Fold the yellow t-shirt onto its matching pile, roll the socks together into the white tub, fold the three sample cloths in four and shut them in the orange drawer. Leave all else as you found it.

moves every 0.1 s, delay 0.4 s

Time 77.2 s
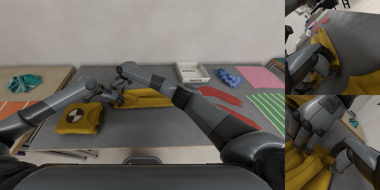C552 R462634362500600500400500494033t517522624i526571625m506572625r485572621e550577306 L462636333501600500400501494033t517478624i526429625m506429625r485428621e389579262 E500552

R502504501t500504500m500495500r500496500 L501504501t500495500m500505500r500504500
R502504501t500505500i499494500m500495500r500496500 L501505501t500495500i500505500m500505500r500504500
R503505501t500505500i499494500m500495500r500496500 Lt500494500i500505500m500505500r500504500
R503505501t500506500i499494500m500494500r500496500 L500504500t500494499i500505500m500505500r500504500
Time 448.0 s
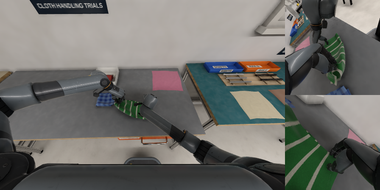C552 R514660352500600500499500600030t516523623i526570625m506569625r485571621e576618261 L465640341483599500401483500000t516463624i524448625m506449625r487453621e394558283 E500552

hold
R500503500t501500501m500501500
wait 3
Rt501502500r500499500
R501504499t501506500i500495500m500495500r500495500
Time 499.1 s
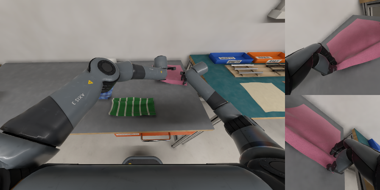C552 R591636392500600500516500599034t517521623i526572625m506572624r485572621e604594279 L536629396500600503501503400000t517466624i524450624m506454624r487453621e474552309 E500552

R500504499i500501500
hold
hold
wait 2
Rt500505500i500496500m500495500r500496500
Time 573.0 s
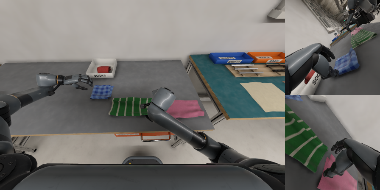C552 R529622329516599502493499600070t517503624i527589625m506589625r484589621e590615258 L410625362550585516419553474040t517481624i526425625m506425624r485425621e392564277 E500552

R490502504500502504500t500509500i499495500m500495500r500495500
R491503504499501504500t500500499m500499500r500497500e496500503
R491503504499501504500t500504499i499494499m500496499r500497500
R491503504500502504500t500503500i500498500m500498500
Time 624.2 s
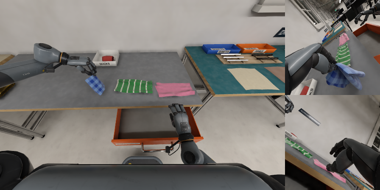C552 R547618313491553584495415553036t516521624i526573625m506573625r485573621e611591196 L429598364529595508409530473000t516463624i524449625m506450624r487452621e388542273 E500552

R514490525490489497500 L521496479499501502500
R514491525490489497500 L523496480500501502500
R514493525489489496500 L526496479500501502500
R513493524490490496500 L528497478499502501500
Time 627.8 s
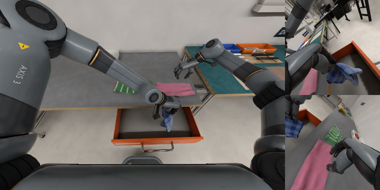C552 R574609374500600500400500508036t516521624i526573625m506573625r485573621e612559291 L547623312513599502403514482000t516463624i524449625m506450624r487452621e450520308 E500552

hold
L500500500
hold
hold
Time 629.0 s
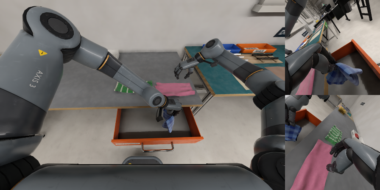C552 R574609374500600500400500508036t516521624i526573625m506573625r485573621e612559290 L550628312514599502403514482000t516463624i524449625m506450624r487452621e455524309 E500552

hold
hold
hold
hold
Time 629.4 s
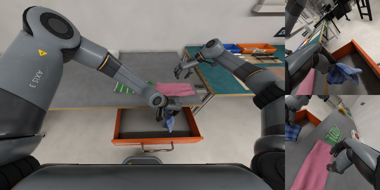C552 R574609374500600500400500508036t516521624i526573625m506573625r485573621e612559290 L550628312514599502403514482000t516463624i524449625m506450624r487452621e455524309 E500552

hold
hold
L504506500e502507502
L507512500e505515504
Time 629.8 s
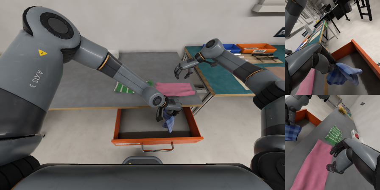C552 R574609374500600500400500508036t516521624i526573625m506573625r485573621e612559290 L550628312514599502403514482000t516463624i524449625m506450624r487452621e455524309 E500552

L508517500
L506518501
L503519500
L500519500
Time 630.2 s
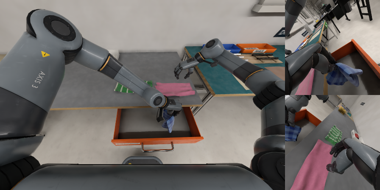C552 R574609374500600500400500508036t516521624i526573625m506573625r485573621e612559291 L551630312514599502403514482000t516463624i524449625m506450624r487452621e455525309 E500552

L493520500
L485520501501500500500
L480520501
L477520501
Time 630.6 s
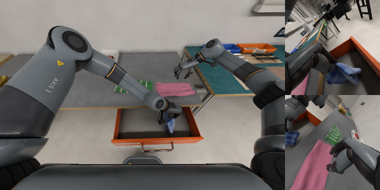C552 R574609374500600500400500508036t516521624i526573625m506573625r485573621e612559290 L553638312514599502403514482000t516463624i524449625m506450624r487452621e458533311 E500552

L477520501
L477520501
L477520501500500499500
L477519501
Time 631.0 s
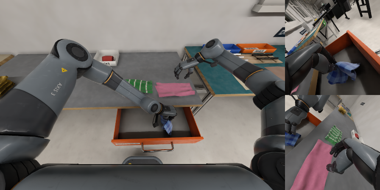C552 R574609374500600500400500508036t516521624i526573625m506573625r485573621e612559290 L547646312514599503403514482000t516463624i524449625m506450624r487452621e454540312 E500552

L477518501500500499500
L478517502
L478517501500500499500
L478516501
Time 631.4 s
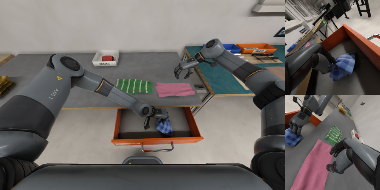C552 R574609374500600500400500508036t516521624i526573625m506573625r485573621e612559290 L537655312515599503403515483000t516463624i524449625m506450624r487452621e442551311 E500552

L479516501501500499500
L480514501
L481513501
L483511502e479525476
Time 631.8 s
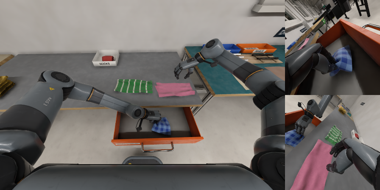C552 R574609373500600500400500508036t516521624i526573625m506573625r485573621e612559290 L527663312516599503403516483000t516463624i524449625m506450624r487452621e429563307 E500552

L485510501e482521478
L486509501
L492505501
L496504500
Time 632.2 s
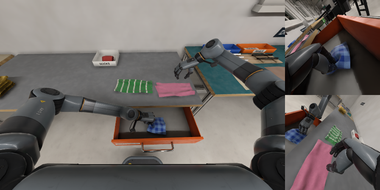C552 R574609374500600500400500508036t516521624i526573625m506573625r485573621e612559290 L519668312517598503403517483000t516463624i524449625m506450624r487452621e418574298 E500552

hold
R500500501
Li499511496
L499501499t502490496i500503498m500497500r499493501
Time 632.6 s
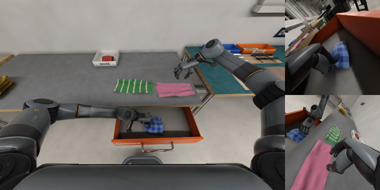C552 R574609374500600500400500508036t516521624i526573625m506573625r485573621e612559291 L515670313518598504403518483000t516463624i524449625m506450624r487452621e412581291 E500552

L498499499499500501500t501506499i501488501m500487501r498483501
L498498499t501517500i502479501m500482501r498475500
L499496499500500501500t501520500i502476499m500479500r498480500
L499496499500500501500t500514500i502484498m500486500r499489499
L499497500i501494499m500493500r500496499
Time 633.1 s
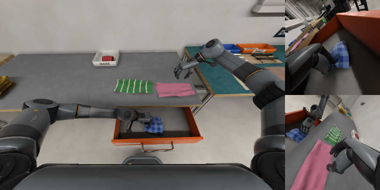C552 R574609374500600500400500508036t516521624i526573625m506573625r485573621e612559291 L515670313517598504403518483000t516463624i524449625m506449624r487451621e411581291 E500552

L498498500500500501500t500501500
L498498500r500499500
L498499500500500501500
L498499499499500501500
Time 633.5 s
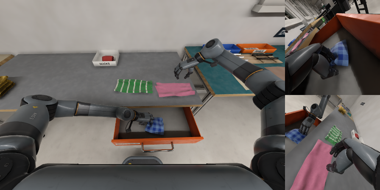C552 R574609374500600500400500508036t516521624i526573625m506573625r485573621e612559290 L514669312516599503403516483037t517480623i526426625m506427624r485426621e412577292 E500552

L498498499499500501500
L498499499500500501500
L499499500
hold
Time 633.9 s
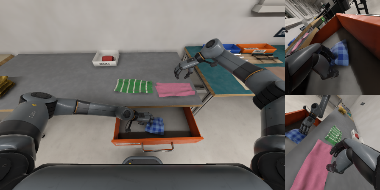C552 R574609374500600500400500508036t516521624i526573625m506573625r485573621e612559290 L513669312515599503403515483040t517481623i526425625m506425625r485425621e412575294 E500552

hold
L498491499500500501500
L497481499500500502500
R500500500 L496473499500500502500
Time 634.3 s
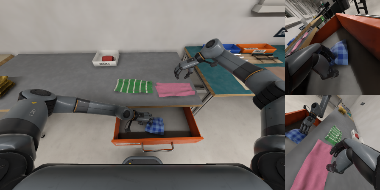C552 R574609374500600500400500508036t516521624i526573625m506573625r485573621e612559290 L512668312513599503402514483040t517481623i526425625m506425625r485425621e412573295 E500552

L494470499499501502500
L492467500499502502500
L490465501499503503500e487475494
L488463502499504503500e481479488
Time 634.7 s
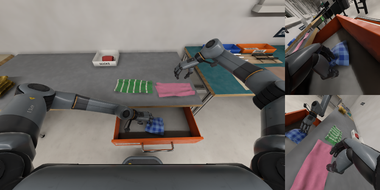C552 R574609374500600500400500508036t516521624i526573625m506573625r485573621e613559290 L511664312512599503402512483040t517481623i526425625m506425625r485425621e414566298 E500552

L486463503499504502500e479483485
Re500502500 L486464504499504502500e480484485
L486466506499503502500e483483485
L487469508500502502500e486486486
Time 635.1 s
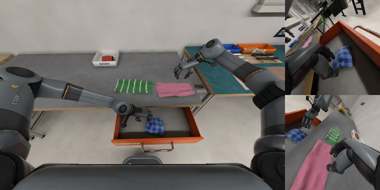C552 R574609374500600500400500508036t516521624i526573625m506573625r485573621e612559291 L508650312509600502402509485040t517481623i526425625m506425625r485425621e411551299 E500552

L488471509500502502500e489486488
L488477508
L490481507499501501500
L494489505
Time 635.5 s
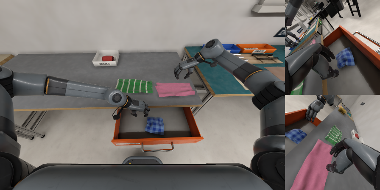C552 R574609374500600500400500508036t516521624i526573625m506573625r485573621e612559291 L502634314506600501401506490040t517481623i526425625m506425625r485425621e403544292 E500552

hold
hold
hold
R500501502t500497500i500502500m500502500r500502500 L508498504500500501500t500503500i500497500m500497500r500497500
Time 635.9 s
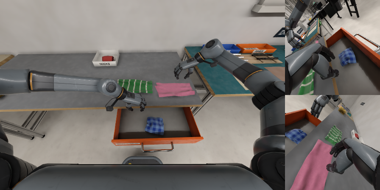C552 R574609374500600500400500508036t516521624i526573625m506573625r485573621e612559291 L497624318504600500400504492040t517481623i526425625m506425625r485425621e398539287 E500552

R499502505500499500500t500493500i501507500m500507500r499507500 L516495508t500505500i500495500m500495500r500495500
R499503507500498500500 L521494511500501501500
R499504508 L523494514500501501500
R499504507500499500500 L526494515500501501500
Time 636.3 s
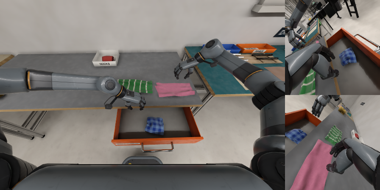C552 R574609374500600500400500508036t516521624i526573625m506573625r485573621e612559290 L496623318504600500400504492040t517481623i526425625m506425625r485425621e398539287 E500552

R498504507500498499500 L528494515501501501500
R498505507500498499500 L530494516501501501500
R498506507500498500500 L532494518500501501500
R498507507 L533496519
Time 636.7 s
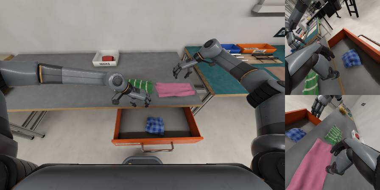C552 R573611376500600500400500506049t516515624i527580625m506580625r484580621e609560293 L504621323502600500400502493049t516486623i527421625m506420625r484420621e405538294 E500552

R497507506501498500500 L534498519501501500500
R497508505 L536499518501501500500
R497509505500498500500 L537500518501501500500
R496511505 L537502519501501500500
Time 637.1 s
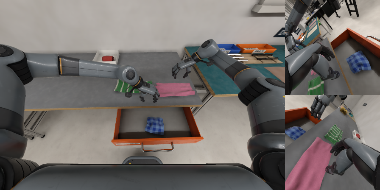C552 R573613379500600500400500504050t516514624i527580625m506580625r484580621e604561297 L517619331500600500400500495049t516486623i527420625m506420625r484420621e418538303 E500552

R497511504500499500500 L537503520500501500500
R497511502 L537505519500501499500
R497510501 L536506518501501499500
R498510500 L533506517501501500500
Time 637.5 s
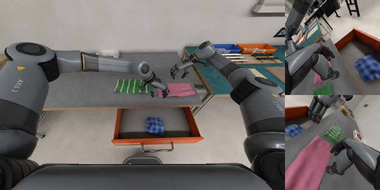C552 R571616382500600500400500501050t516514624i527580625m506580625r484580621e599563300 L532618339499600500400499497049t516486623i527420625m506420625r484420621e433541309 E500552

R498510500 L531507517
R498510500 L528508515
R499509500 L526510514
R499508499 L522513513
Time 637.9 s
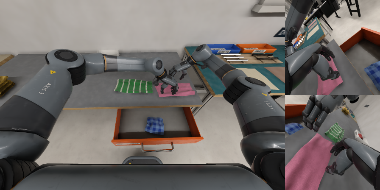C552 R570621383500600500400500500050t516514624i527580625m506580625r484580621e595565302 L548621347499600499400499499049t516486623i527420625m506420625r484420621e450547312 E500552

R498507499 L519517512
R499506499 L516518510
R499505500 L513516507
R500503500 L507509504
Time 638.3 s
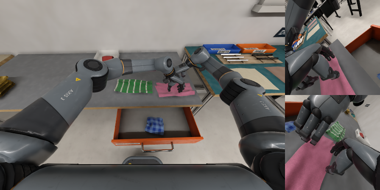C552 R569626383500600500400500500050t516514624i527580625m506580625r484580621e594567302 L561624354499600499400499499049t516486623i527420625m506420625r484420621e467555310 E500552

L502503502
hold
hold
hold
